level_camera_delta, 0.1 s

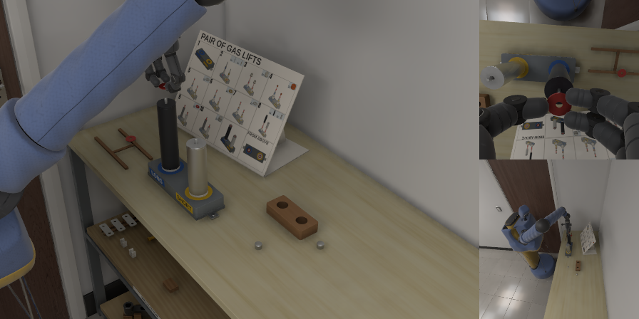R -192 823 1515, -1 100 0, -59 0 81, 18, tips 0 -24 159, 15 17 160, -15 17 160. Base. Camera 1114, 0 57 82, 100 0 0

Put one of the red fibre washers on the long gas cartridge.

R500524500500500500497t500502499i500499499m500498500 B500500500
